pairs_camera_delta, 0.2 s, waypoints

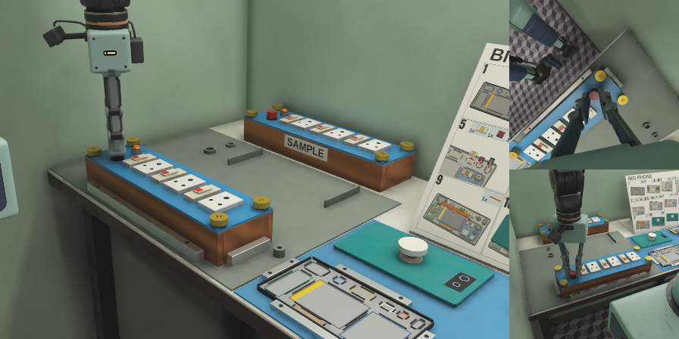R -227 -49 912, -2 92 39, -27 -38 88, 21. Base. Camera 1200, 2 -92 -38

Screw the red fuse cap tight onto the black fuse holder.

position x=+1 y=+0 z=+1 rotation rx=-0.4 ry=+27.0 rz=+11.5 grip=-9 | base forward=+0 left=+0 turn_left=+0.0
